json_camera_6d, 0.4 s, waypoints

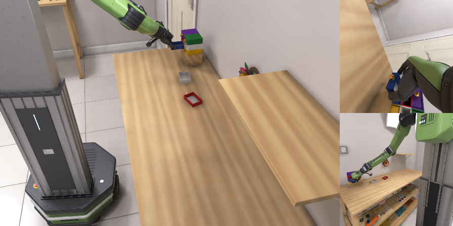R 16 -386 1690, 65 46 61, -25 -63 73, 32, tips 15 14 124, 15 78 126, 6 45 65, -10 42 58. Base. Camera 895, -1 -76 -65
{"arm": {"position": [0.016, -0.386, 1.690], "rotation": [-0.721, 0.626, 0.298, -0.245, -0.632, 0.735], "gripper": 0.032, "thumb": [0.015, 0.014, 0.124], "index": [0.015, 0.078, 0.126], "middle": [0.006, 0.045, 0.065], "ring": [-0.010, 0.042, 0.058]}, "base": [0.000, 0.000, 0.000]}

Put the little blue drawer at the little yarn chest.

{"arm": {"position": [0.026, -0.388, 1.692], "rotation": [-0.705, 0.636, 0.314, -0.237, -0.629, 0.740], "gripper": 0.017, "thumb": [0.015, 0.021, 0.123], "index": [0.015, 0.071, 0.125], "middle": [0.006, 0.045, 0.065], "ring": [-0.010, 0.041, 0.058]}, "base": [0.000, 0.000, 0.000]}
